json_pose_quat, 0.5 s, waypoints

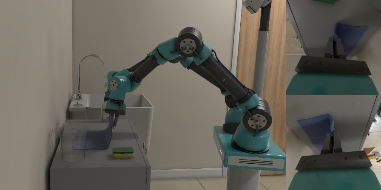R 760 -36 131, 11 3 -99, -97 -24 -11, 7. L 690 241 131, 12 3 -99, 96 24 12, 7. Camera 401 1678 529, 10 -98 -17, -99 -11 4
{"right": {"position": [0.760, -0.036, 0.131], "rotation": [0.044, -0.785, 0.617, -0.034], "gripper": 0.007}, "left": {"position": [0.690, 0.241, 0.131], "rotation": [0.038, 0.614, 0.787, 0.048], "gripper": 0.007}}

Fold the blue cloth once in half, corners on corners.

{"right": {"position": [0.841, -0.016, 0.089], "rotation": [0.101, -0.780, 0.612, -0.080], "gripper": 0.004}, "left": {"position": [0.772, 0.261, 0.090], "rotation": [0.082, 0.610, 0.781, 0.107], "gripper": 0.004}}
